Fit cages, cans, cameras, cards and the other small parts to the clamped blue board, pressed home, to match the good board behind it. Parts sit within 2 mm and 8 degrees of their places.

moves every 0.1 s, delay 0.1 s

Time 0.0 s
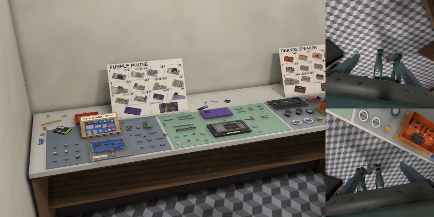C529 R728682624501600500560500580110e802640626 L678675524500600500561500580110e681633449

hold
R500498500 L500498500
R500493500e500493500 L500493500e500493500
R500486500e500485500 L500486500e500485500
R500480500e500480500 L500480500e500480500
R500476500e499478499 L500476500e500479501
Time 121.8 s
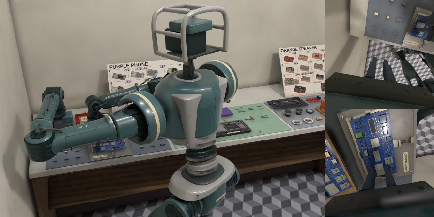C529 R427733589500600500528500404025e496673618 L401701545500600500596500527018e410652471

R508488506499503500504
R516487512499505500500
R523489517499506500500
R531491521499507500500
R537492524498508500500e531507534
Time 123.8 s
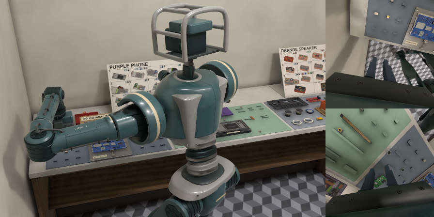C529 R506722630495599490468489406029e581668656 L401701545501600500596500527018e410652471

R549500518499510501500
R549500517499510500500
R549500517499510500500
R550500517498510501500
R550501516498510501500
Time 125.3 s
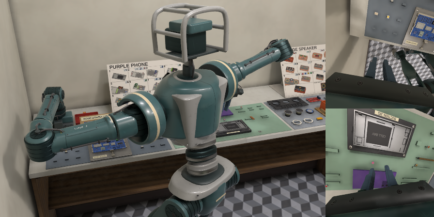C529 R586723653482598489424480439029e630624610 L401701545500600500596500527018e410652471

R551504507499510502500e507506484
R550505507500510501500e506507487
R546506506500509501500
R541507504499508501500
R534508503499507501500
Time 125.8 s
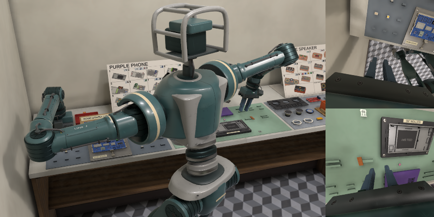C529 R613725657477597492415476454029e633627602 L401701545501600500596500527018e410652471

R526509502500505500500
R515509501500503500500
R507508500500502500500
R502505500
hold
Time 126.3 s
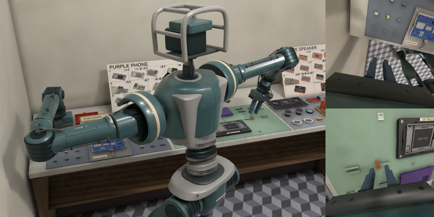C529 R625730658475597493411475461029e634631603 L401701545500600500596500527018e410652471

hold
hold
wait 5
R500504499500500499491
R501507498
R500509498
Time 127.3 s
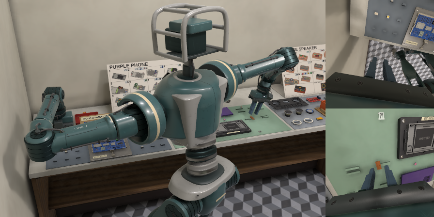C529 R625731658476597493411475462024e634631603 L401701545500600500596500527018e410652471

R500509499500499500500
R500508499
R499506500
R499505500
R499505500
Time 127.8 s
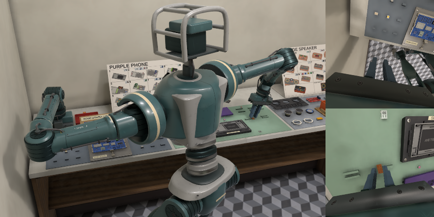C529 R625735657476597493411476461020e634633605 L401701545500600500596500527018e410652471

R499504499
R499503499
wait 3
R500501500
R500500500
R500499500
hold
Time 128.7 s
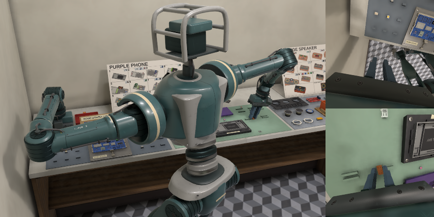C529 R625736657477597493411476461020e634633605 L401701545500600500596500527018e410652471

hold
hold
hold
R500500500500500500480
hold
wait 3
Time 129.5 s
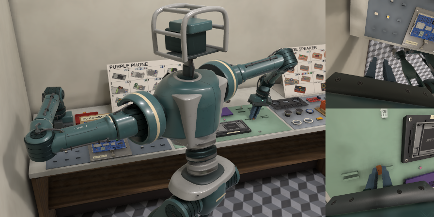C529 R625736657476597493411476461013e634633605 L401701545500600500596500527018e410652471

hold
R500497500
R500494500
R498489500500499499500
R494484499500498499500e500492493
R484483499500496499500e500493493
R474486499500494499500e498491498
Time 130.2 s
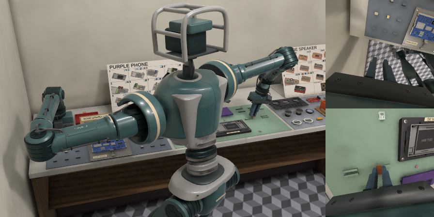C529 R623731657478597493412477459013e634629603 L401701545500600500596500527018e410652471

R465488498500491499500
R458490496501490499500
R452492494501490499500
R450493493501489499500
R449495492501488499500
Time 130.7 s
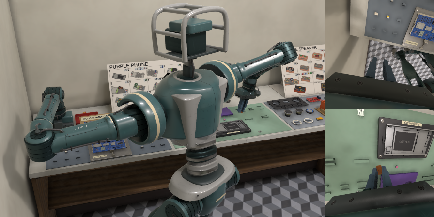C529 R604726656481598491418479446013e632625605 L401701545500600500596500527018e410652471

R449496491501489498500e495501516
R449496491501489498500
R450496490501489499500
R450497488501489499500
R450498487501489499500
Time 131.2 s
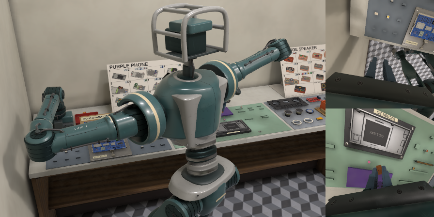C529 R577723651487599489431483430013e628625615 L401701545500600500596500527018e410652471

R450498487501488499500
R450498486501489499500
R450499485501489499500
R451500484501489499500
R451499484502489499500
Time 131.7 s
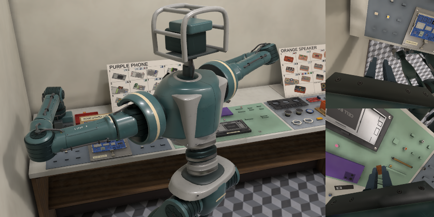C529 R550722644491599489447486417013e621637631 L401701545500600500596500527018e410652471

R452499484502489499500
R452500482501488500500
R452500481501488500500e450540529
R452500481502489499500e445537526
R452501480502489499500e441533521
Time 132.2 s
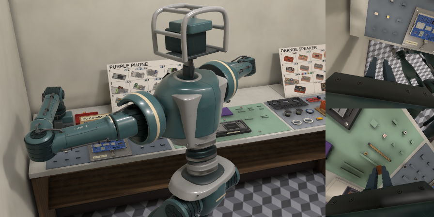C529 R525722634495599490466489407013e601659649 L401701545500600500596500527018e410652471

R452502478502489500500
R453501478502489500500
R453501477502489499500
R454502476502488499500
R454502475502488500500
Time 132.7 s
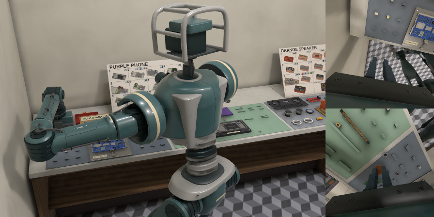C529 R499723623499600494485494401013e569674656 L401701545500600500596500527018e410652471

R454502475501489501500
R455503474501489500500
R455504473502489500500
R456505472502489501500
R458505472502489501500
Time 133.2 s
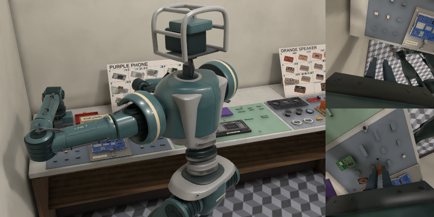C529 R475724610501600497506497400013e537679651 L401701545500600500596500527018e410652471

R462507473502489501500
R467508476501490501500
R473509480501493501500
R481510485501495500500
R489510491501496500500
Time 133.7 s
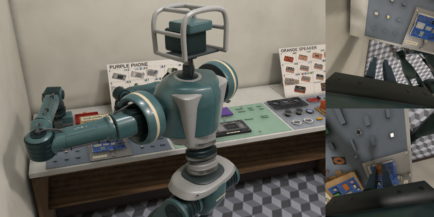C529 R456728596500600500524500403013e517680639 L401701545500600500596500527018e410652471

R495510497
R499506499
hold
hold
hold
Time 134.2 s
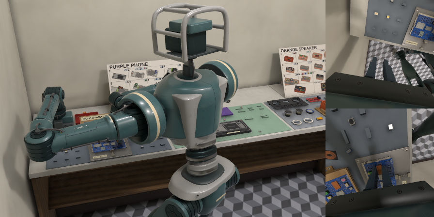C529 R453732594500600501528501404013e514681636 L401701545500600500596500527018e410652471

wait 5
R500502500
R501504499499500501500
R501506499
R500505499
R499504500
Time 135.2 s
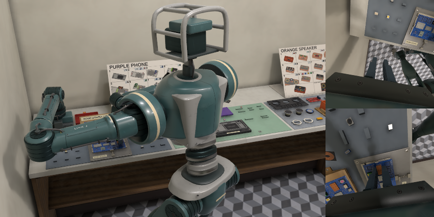C529 R453734594499600500528500404013e515682636 L401701545500600500596500527018e410652471

R500503500
R500503500
hold
hold
hold
hold
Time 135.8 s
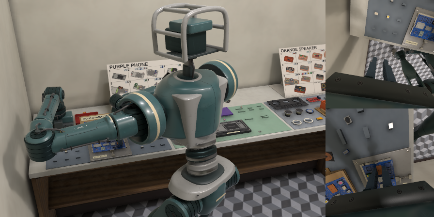C529 R453735594499600500527500404013e515682636 L401701545500600500596500527018e410652471

R500501500500499500510
R500501500500500500503
hold
R501501500
hold
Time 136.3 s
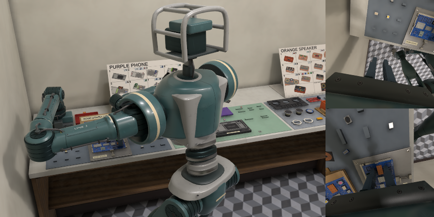C529 R453735594499600500528500404023e515682636 L401701545500600500596500527018e410652471

hold
hold
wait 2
R500498501
R500496501
hold
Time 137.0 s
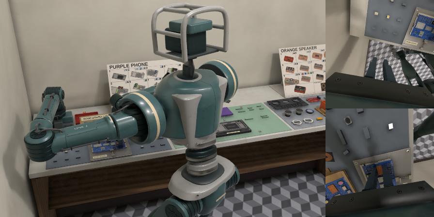C529 R453734594499600500527500404016e515682636 L401701545500600500596500527018e410652471

hold
R500499500500499499484
hold
R499500500500500500500
hold
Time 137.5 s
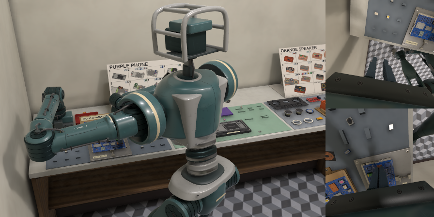C529 R453734594500600500528500404000e515681636 L401701545500600500596500527018e410652471

hold
R500502499
R500504499
R500506500
R500508500
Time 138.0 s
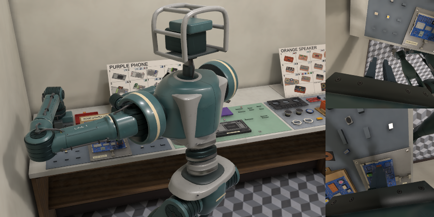C529 R453734594500600500528500404000e515682636 L401701545500600500596500527018e410652471

R500511500
R501513500
R501514500
R501515500
R500515500
hold
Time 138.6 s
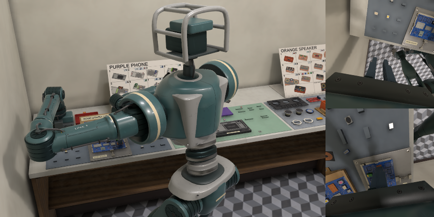C529 R453734594499600500528501404000e515682636 L401701545500600500596500527018e410652471

R500512500
R500508500
R500503500
R500499500500500500517
R500498500
hold
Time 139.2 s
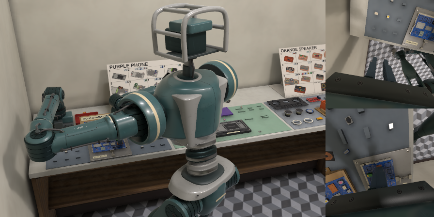C529 R453734594500600500528500404000e514682636 L401701545500600500596500527018e410652471

hold
R500500500
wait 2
R500502500
R500504500
hold
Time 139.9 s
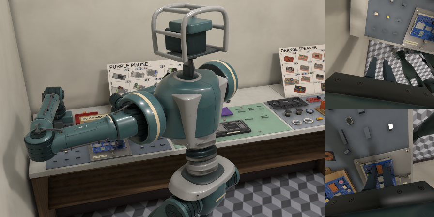C529 R453734594500600500528500404017e515681636 L401701545500600500596500527018e410652471

hold
R500501500500500500494
hold
hold
hold
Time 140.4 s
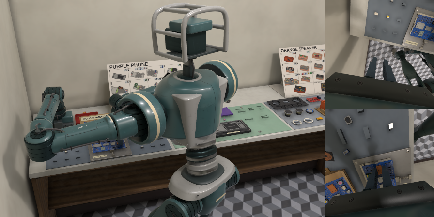C529 R453735594500600500528500404014e515682636 L401701545500600500596500527018e410652471

hold
R500501500500500500497
hold
hold
R500500500
hold
R500499500
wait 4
R500500500
hold
hold
hold
R500501500500500500503
hold
hold
R500500500
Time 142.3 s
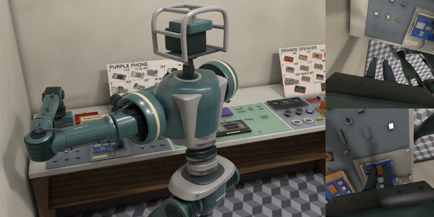C529 R453735594500600500528500404017e515682636 L401701545500600500596500527018e410652471

hold
R500499500
R500498500
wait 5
R500495500
R500489500
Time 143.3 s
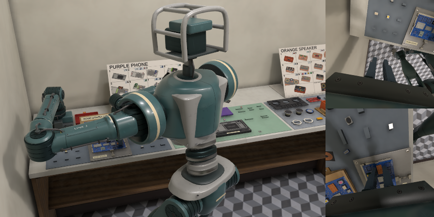C529 R453734594500600500528500404017e515681636 L401701545500600500596500527018e410652471

R500486500
R500487500
R500488500
R500488500
R500492500
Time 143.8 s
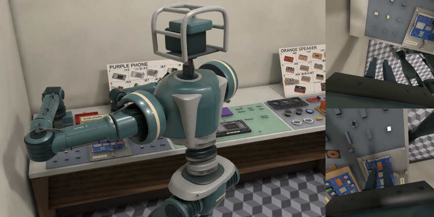C529 R453727594500600500528500404017e514679637 L401701545500600500596500527018e410652471

hold
hold
hold
Re502512495
Re503522490
Re504526487
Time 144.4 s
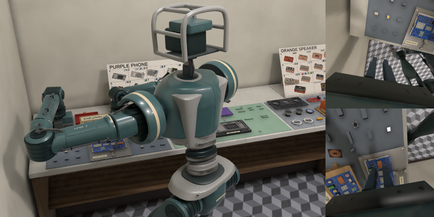C529 R453726594500600500528500404017e514680637 L401701545500600500596500527018e410652471

Re504524486
hold
hold
hold
R501499502500501500510
R503497505
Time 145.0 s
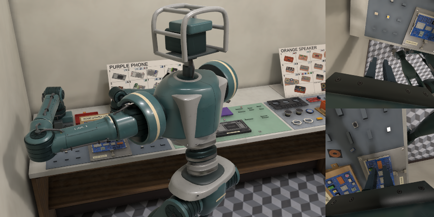C529 R453726594500600500528500404017e515688632 L401701545500600500596500527018e410652471

R506496511500503500500e506491512
R510496516500504500500e510484520
R515496522500506500500e516481525
R519497527500507500500e522481527
R524497532500509500500e529486526
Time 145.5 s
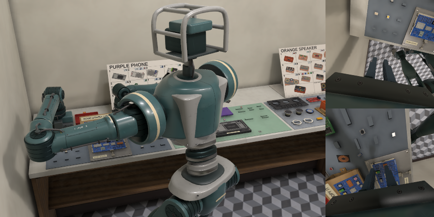C529 R457724600500600500522500402027e520683640 L401701545500600500596500527018e410652471

R529497536500511500500
R533497538500512500500
R537497539500512500500
R539498538500512499500
R541499536500512499500
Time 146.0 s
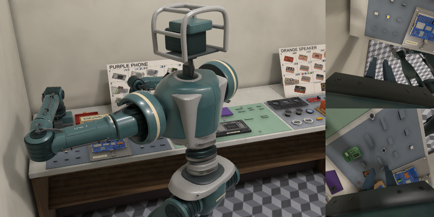C529 R473722619499600500502500400027e540679652 L401701545501600500596500527018e410652471

R542499534500512500500
R544499532500512500500
R546499530500512499500
R547500528500512499500
R548499526500512500500
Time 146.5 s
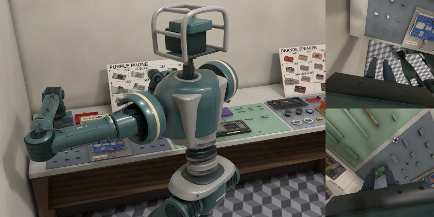C529 R499722639500600500478500403027e574672656 L401701545501600500596500527018e410652471

R549500523500512500500
R550500520500512500500
R551500517500512500500
R553500514500512499500
R553501511500512499500
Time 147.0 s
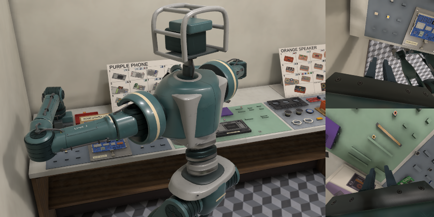C529 R523722649500600500459500409027e598662651 L401701545501600500596500527018e410652471

R554501509500512500500
R554501506500512500500
R555501502500512500500
R555501500500512499500
R554501497500512499500
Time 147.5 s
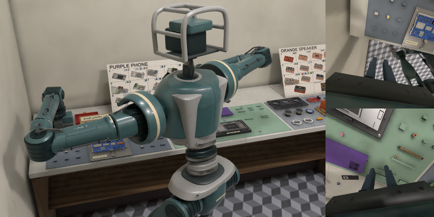C529 R551722653500600500439500420027e619639635 L401701545500600500596500527018e410652471

R554502494500512500500
R554503491500512500500
R554503488500512500500e508472462
R553503486500512500500e507476462
R551503484500513500500e504480466
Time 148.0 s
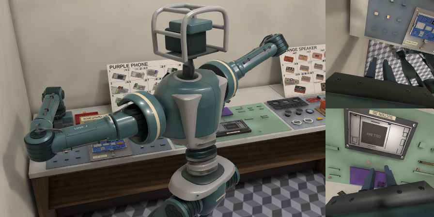C529 R580723649500600500423500436027e626619615 L401701545500600500596500527018e410652471

R550503482500512499500e502482469
R550504479499512499500e501486470
R549505477499512500500
R547506475500512500500
R543507475500511500500
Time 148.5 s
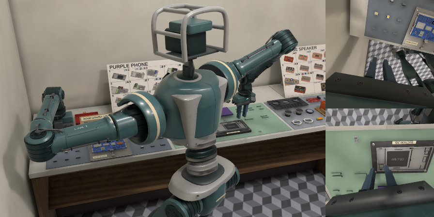C529 R607725639500600500411500455027e628611597 L401701545501600500596500527018e410652471

R537508476500510500500e497493491
R529509480500508499500e495492503
R522509485500506499500e496495508
R512509491499504500500e498500510
R506508495499503500500e499501511
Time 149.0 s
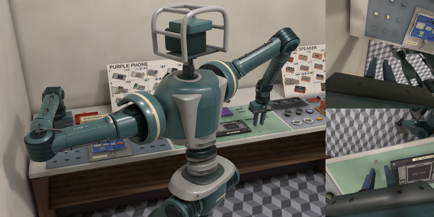C529 R625729627500600501404500471027e627607593 L401701545500600500596500527018e410652471

R502506498
R501502500
hold
hold
hold
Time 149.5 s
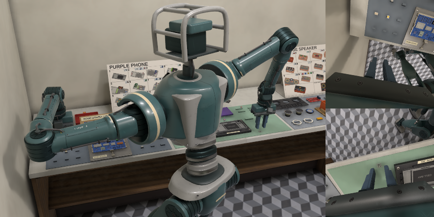C529 R627732626500600500404500473027e626608596 L401701545500600500596500527018e410652471

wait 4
R501504499501500500492
R501507498
R501508498
R501508498500499500500
R501508499
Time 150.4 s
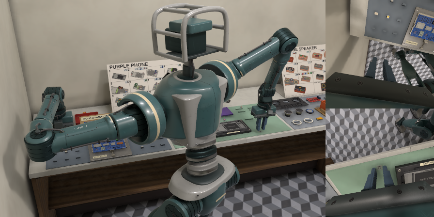C529 R627734625500600501404500473019e627609597 L401701545500600500596500527018e410652471

R500507500
R500506500
R500505500
R500504500
R500503500
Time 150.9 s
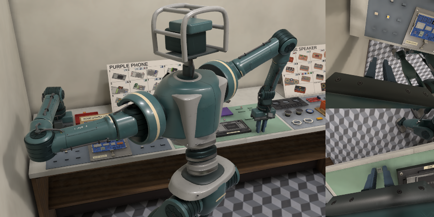C529 R627737625500600501404500472019e627611601 L401701545500600500596500527018e410652471

hold
hold
hold
R500501500
R500500500
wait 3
R500499501
hold
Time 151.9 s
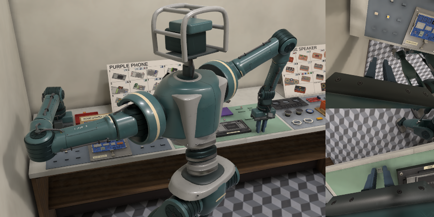C529 R627737625500600501404500472019e627611601 L401701545500600500596500527018e410652471

hold
hold
hold
R500501500500501500500
hold
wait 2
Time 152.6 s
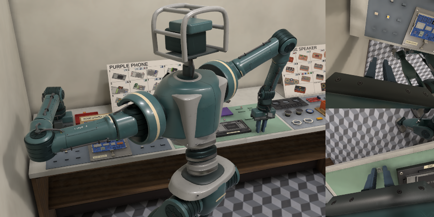C529 R627737625500600501404500473019e627611601 L401701545500600500596500527018e410652471

hold
hold
R500500500500500500492
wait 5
R500497500
R500493500
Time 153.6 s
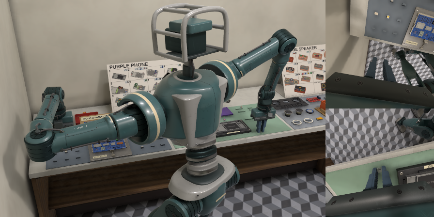C529 R627737625500600501404500473013e627611601 L401701545500600500596500527018e410652471

R498488501
R494485503
R486485509
R477486514
R468488519e490491515
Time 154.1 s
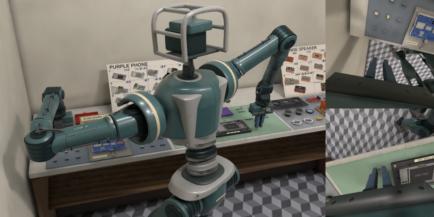C529 R623731628500600501404500473013e625607598 L401701545500600500596500527018e410652471

R461490521
R456492521
R452493521
R451494520e495505520
R450495518
